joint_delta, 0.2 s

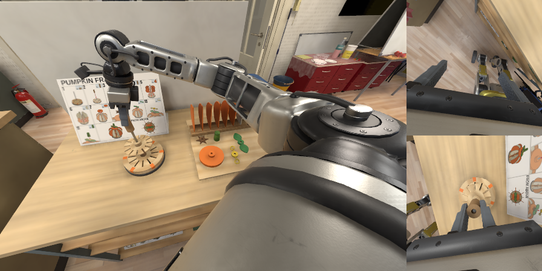R joints 79 37 -65 88 -97 93 -12, 524 -150 225, 13 22 -97, 87 -50 0, 25. L joints 108 71 -78 134 -65 106 -112, 280 250 302, 0 0 -100, 0 -100 0, 110. Torso joints 449. Base. Head -48 45. Camera 95 -60 504, 47 -52 -71, -74 -67 0

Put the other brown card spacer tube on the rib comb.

R466506488507479465494475 B500500500
